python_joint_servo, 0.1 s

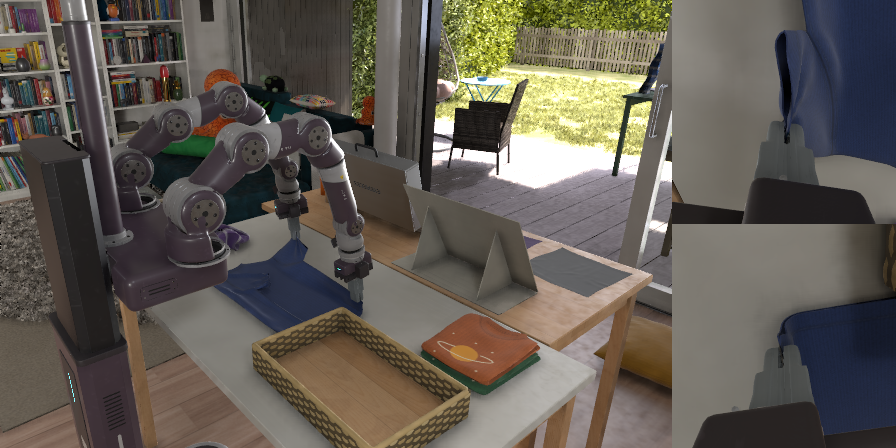R joints 3 48 27 86 -2 11 88, 491 -214 854, 13 -1 -99, -99 0 -13, 2. L joints -8 50 11 88 0 23 -102, 527 125 914, 11 -2 -99, -94 33 -11, 2. Torso joints 786. Base. Camera -378 -1197 1602, 58 72 -38, 78 -63 0
right.servo_j([0.054, 0.840, 0.473, 1.503, -0.027, 0.192, 1.541])
right.gripper.move(0.002)
left.servo_j([-0.135, 0.880, 0.200, 1.543, 0.003, 0.400, -1.772])
left.gripper.move(0.002)
torso.move(0.786)
base.move(0.000, 0.000, 0.000)

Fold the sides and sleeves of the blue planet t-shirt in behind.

right.servo_j([0.059, 0.778, 0.512, 1.576, 0.016, 0.094, 1.494])
right.gripper.move(0.005)
left.servo_j([-0.139, 0.762, 0.245, 1.677, 0.011, 0.296, -1.704])
left.gripper.move(0.000)
